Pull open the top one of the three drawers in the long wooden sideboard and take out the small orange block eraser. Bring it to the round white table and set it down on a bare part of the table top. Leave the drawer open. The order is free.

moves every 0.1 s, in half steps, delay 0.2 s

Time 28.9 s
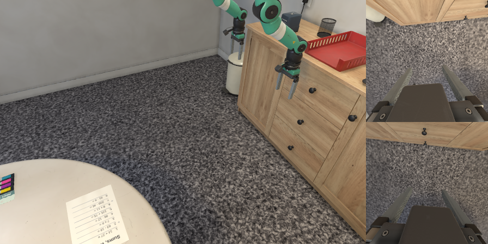C542 R617681501500600500539500408080e575577493 L574682605500600500539500408080e534577588

hold
R500502500 L500502500
R500510500e500510500 L500510500e500510500
R500522500e500522500 L500522500e500522500
R500534500e498536499 L500534500e498536499
R500544500e500544500 L500544500e500544500
R500554500e506548502 L500554500e506548502
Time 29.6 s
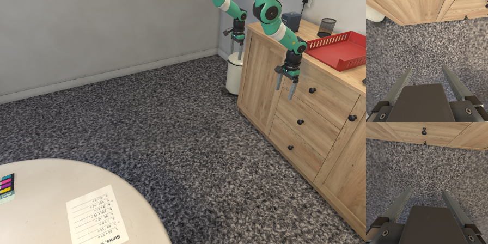C542 R617683501500600500539500408080e575579493 L574683605500600500539500408080e534579588

R500562500e516546503 L500562500e515548507
R500558500e512546502 L500558500e511546506
R500552500e506546502 L500552500e506546502
R500546500e498548499 L500546500e498548499
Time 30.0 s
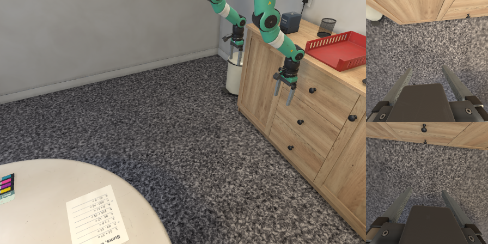C542 R617693501500600500539500408080e576587494 L574693605500600500539500408080e535587588

R500546500e498548499 L500546500e498548499
R500546500e496548499 L500546500e496548499
R500548500e500548500 L500548500e500548500
R500546500e498550499 L500548500e498550499
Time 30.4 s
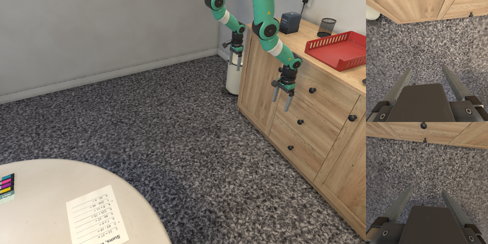C542 R617703501500600500539500408080e577598494 L574703605500600500539500408080e536598589

R502548501e500550500 L500548500e500550500
R500550500e502548501 L500550500e500550500
R500550500e500548500 L500548500e500550500
R500548500e500548500 L500548500e500548500
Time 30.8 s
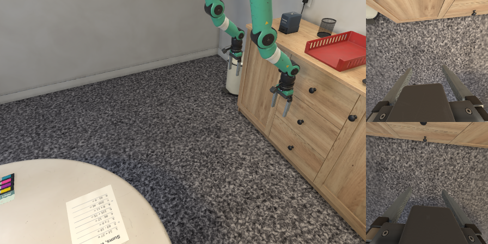C542 R617711501500600500539500408080e577604494 L574711605500600500539500408080e536604589

R500546500e498548499 L500546500e498548499
R500546500e498548499 L500546500e498548499
R500548500e500548500 L500548500e500548500
R500548500e500548500 L500548500e498548499
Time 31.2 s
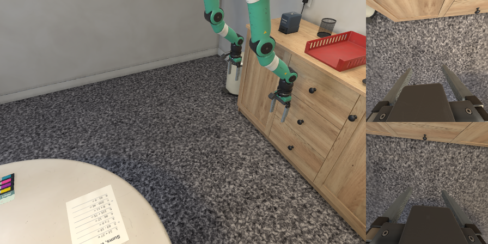C542 R617720501500600500539500408080e577613494 L574720605500600500539500408080e536613589

R500550500e502548501 L500550500e502548501
R502548501e500548500 L500548500e500548500
R500546500e498548499 L500548500e498548499
R500544500e494550498 L500544500e494550498
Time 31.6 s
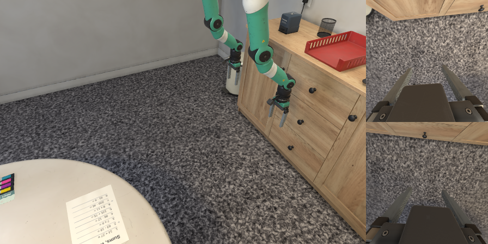C542 R617729501500600500539500408080e577622494 L574729605500600500539500408080e536622589

R500538500e484552497 L500538500e487552494
R500528500e486542498 L500526500e487542494
Re490524499 L500514500e490524497
hold
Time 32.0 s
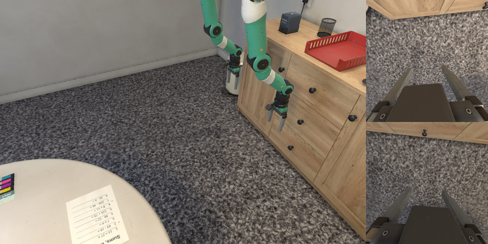C542 R617737502500600500539500408080e576631494 L574737605500600500539500408080e535631588

hold
R500502500
hold
hold
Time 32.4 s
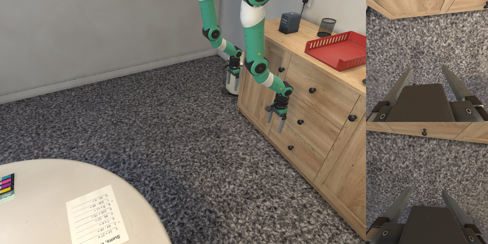C542 R617738502500600500539500408080e574634493 L574738605500600500539500408080e534634588

R525492514503500490480
R553482532506500483500
R577464548508500475500
R589450556509500471500
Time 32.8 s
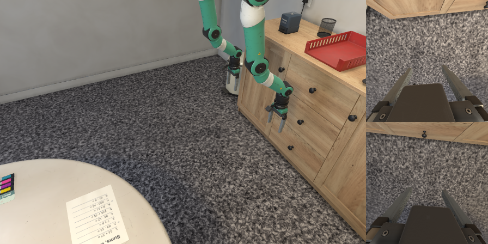C542 R620738503503600501539499408079e575634493 L574738605500600500539500408080e534634588

R592440559510500470500
R592434559512498470500
R592430559512498470500
R588428558511500472500
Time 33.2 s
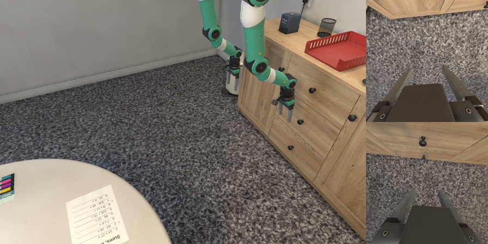C542 R635728513521598506539498408060e575634495 L574738605500600500539500408080e534634588

R586426558509500471500
R584426557511500472500
R577430553511498474500
R565440544509500480500
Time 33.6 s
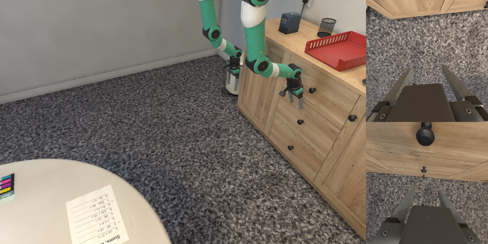C542 R652715524538592513539497408060e576634496 L574738605500600500539500408080e534634588

R548454533505500485500
R533468521504500489500
R517484512
hold
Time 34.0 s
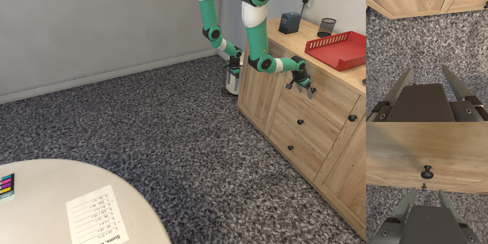C542 R663705531549586517539496408060e580633498 L574738605500600500539500408080e534634588

hold
hold
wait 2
R518506508
R535512516
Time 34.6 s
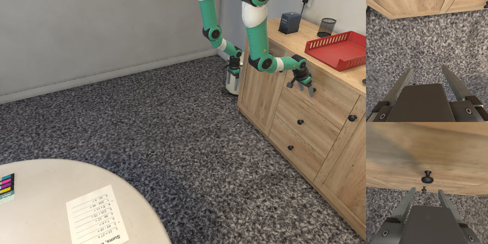C542 R665703532550585518539496408060e580632499 L574738605500600500539500408080e534634588

R548514522502500501500
R542514520
R531512514
R520508509
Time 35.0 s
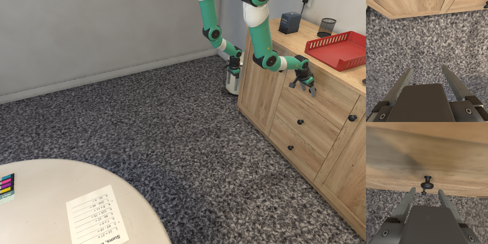C542 R670705535550585518539496408060e586630502 L574738605500600500539500408080e534634588

R511504506
hold
hold
R500500500500500500462
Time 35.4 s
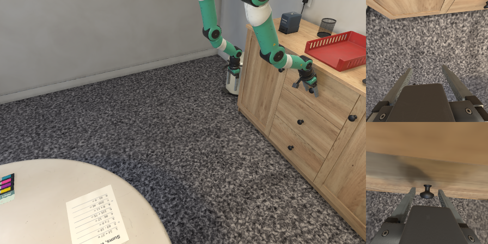C542 R674707537550585518539497408060e593627504 L574738605500600500539500408080e534634588

hold
hold
hold
hold
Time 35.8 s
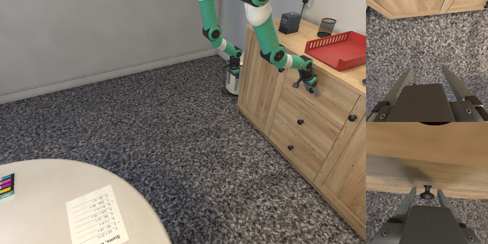C542 R674707537550585518539497408049e593627504 L574739605500600500539500408080e534634588

hold
R498500499
R487500494
R471500486
R439500474
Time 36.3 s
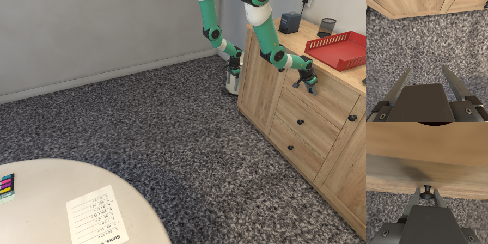C542 R674707537550585518539497408034e593627504 L574739605500600500539500408080e534634588

R404500458
R380502448
R371502445
R371502445
